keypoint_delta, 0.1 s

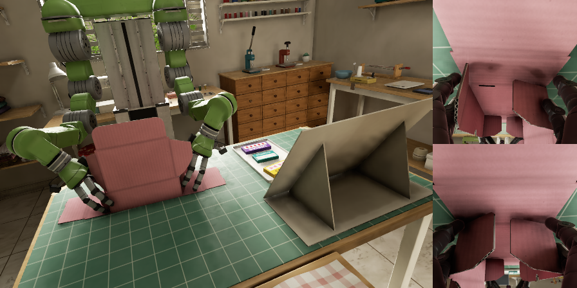R -375 424 629, 56 81 16, -28 1 96, 104, tips 18 -60 146, 18 60 147, -18 72 143, -18 -70 144. L -139 420 702, -55 82 -17, 29 0 -96, 120, tips 19 70 148, 18 -65 148, -18 -67 149, -18 62 149. Base. Camera 453, -4 41 91, 100 9 0

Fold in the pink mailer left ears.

R503510502499502497495500505t500501500i500500500m500447502r500552501 L483501492495500507502499494t500496500i500504500m500507502r500492502 B500500500
